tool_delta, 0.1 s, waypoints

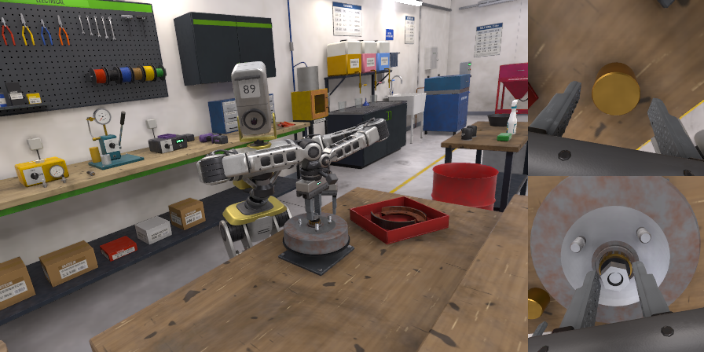R 119 421 943, 0 100 0, -65 0 -76, 36. L 183 509 1156, 0 100 0, -96 0 26, 73. Base. Camera 567, -3 28 96, 99 10 0

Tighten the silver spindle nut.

R500500500500500494464 L500500500 B500500500
